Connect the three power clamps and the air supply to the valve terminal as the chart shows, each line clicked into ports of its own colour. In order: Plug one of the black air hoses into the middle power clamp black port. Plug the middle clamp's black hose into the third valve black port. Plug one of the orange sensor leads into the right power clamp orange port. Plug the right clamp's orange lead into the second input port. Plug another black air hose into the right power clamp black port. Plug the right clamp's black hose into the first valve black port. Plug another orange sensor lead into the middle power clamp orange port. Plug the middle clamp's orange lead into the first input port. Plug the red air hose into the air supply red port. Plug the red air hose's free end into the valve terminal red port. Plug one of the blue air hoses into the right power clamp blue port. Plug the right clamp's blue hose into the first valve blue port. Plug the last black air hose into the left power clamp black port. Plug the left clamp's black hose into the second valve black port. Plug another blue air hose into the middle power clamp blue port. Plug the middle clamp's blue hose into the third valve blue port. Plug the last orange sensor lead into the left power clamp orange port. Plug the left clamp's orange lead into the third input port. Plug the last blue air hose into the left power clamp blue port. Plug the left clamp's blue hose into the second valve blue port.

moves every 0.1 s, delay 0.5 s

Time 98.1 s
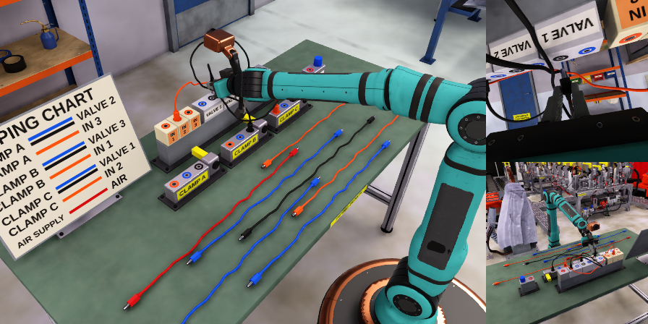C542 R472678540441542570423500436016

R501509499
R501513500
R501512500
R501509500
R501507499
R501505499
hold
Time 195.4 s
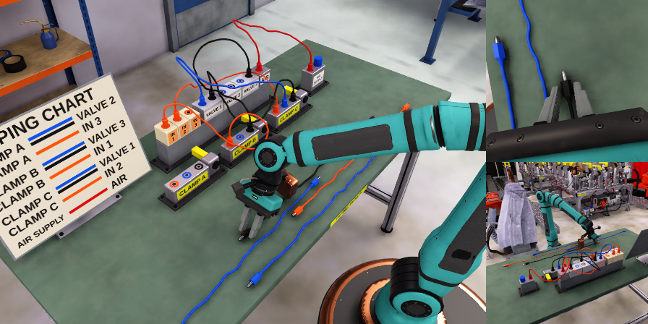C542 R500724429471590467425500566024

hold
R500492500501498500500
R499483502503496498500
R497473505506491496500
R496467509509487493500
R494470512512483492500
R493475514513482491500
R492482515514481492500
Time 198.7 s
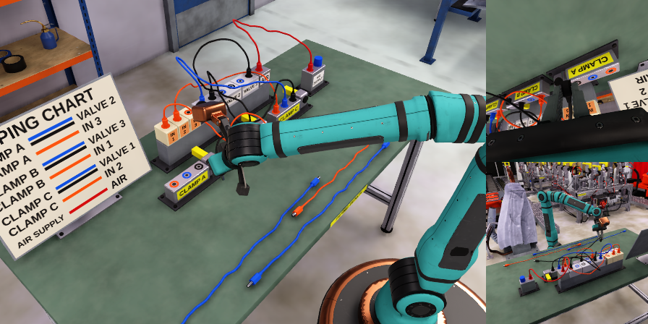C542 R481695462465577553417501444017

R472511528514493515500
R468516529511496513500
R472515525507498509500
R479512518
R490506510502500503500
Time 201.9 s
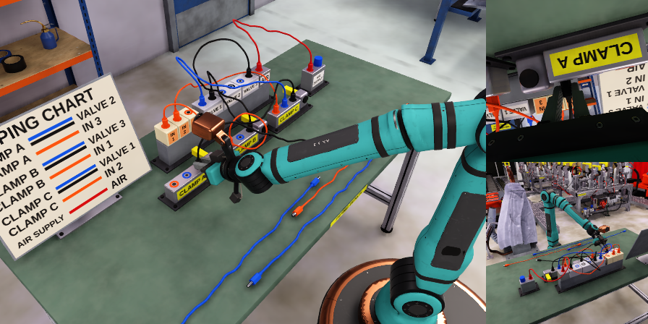C542 R465708480431541560434500425017

hold
hold
hold
R501497500500500500515
R502497500500500500511
hold
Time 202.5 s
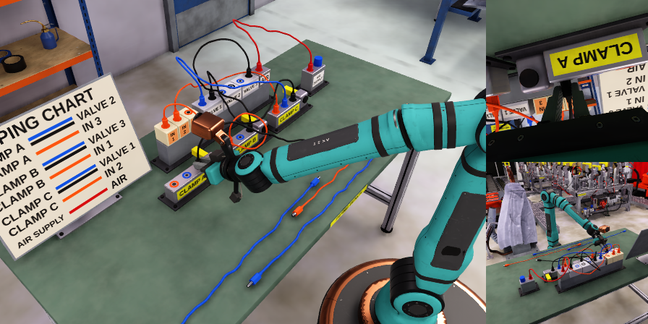C542 R465708480432542560434500425017

hold
R503496500
R507492497
R512485493500501499500
R522472484499501498500
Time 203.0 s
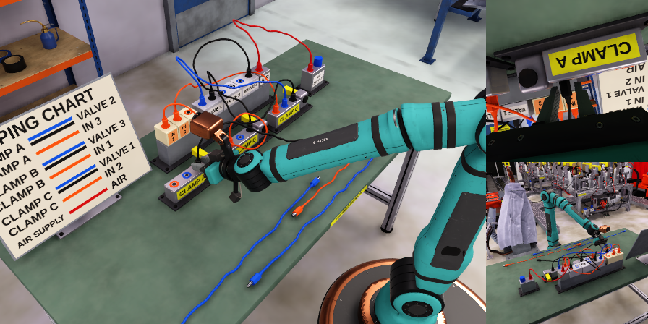C542 R464707480432543559435500424027

R530463477497500496500
R536458475494499493500
R539458477492498491500
R541465484490497488500
R544474493489494487500
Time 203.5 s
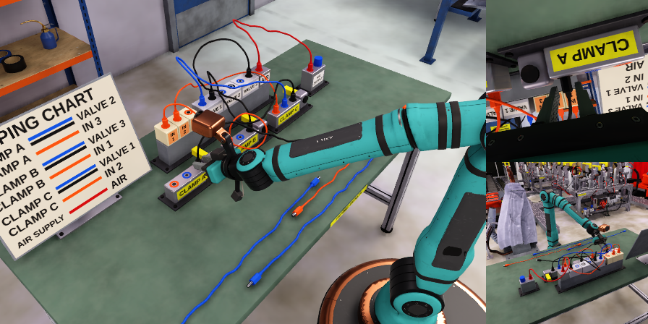C542 R467704478432543559434500425028

R547484503488492485500
R550493513488490485500
R551499520488489484500
R554505526488487483500
R556507530489486482500
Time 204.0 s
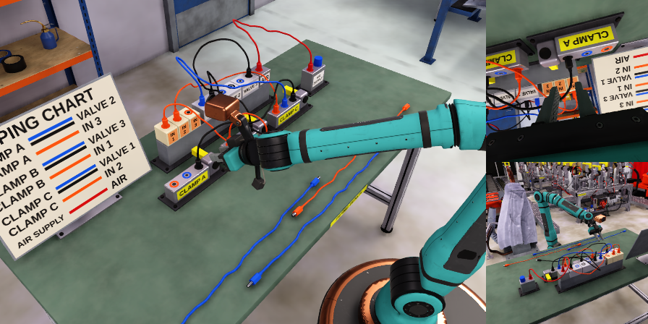C542 R483689471437557553436501423028

R558508532489485482500
R559509533490485481500
R559510534491485481500
R559511535492485480500
R559511535493485480500
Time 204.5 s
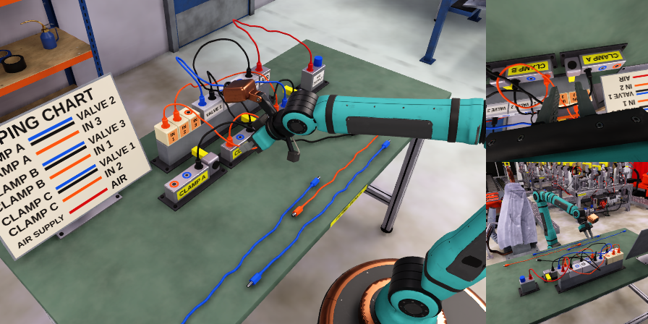C542 R503689479446578532449500414028

R560511535494485479500
R560512535495486478500
R560511536496486478527
R560511536496486477500
R560511536497486477500
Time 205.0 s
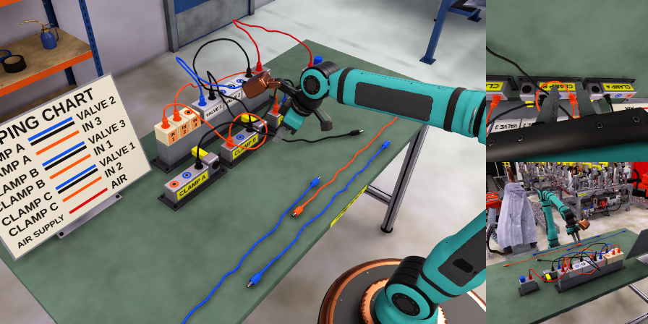C542 R527693493463592512468500405028

R560511536498485477500
R561511536499485477500
R561511535500485477500
R560511536501486477500
R560512536502486477500
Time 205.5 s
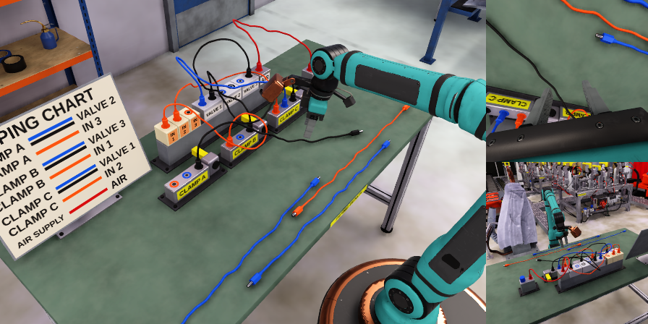C542 R550698507490599501488500401055

R559514536503486477500
R555519533504486479500
R549523528504488481500
R537523521504491486500
R525518515503494490500
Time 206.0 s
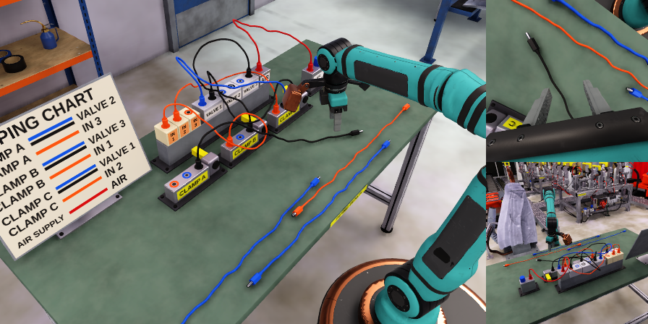C542 R574703522519598501509499400055

R513511508
hold
hold
hold
hold
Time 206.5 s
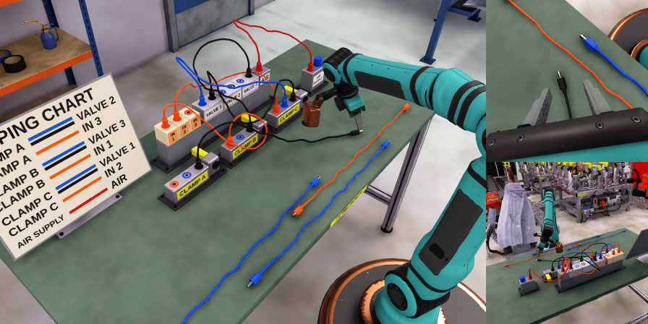C542 R592711533540591509524499403055

hold
hold
R500500499
hold
hold
R500499499
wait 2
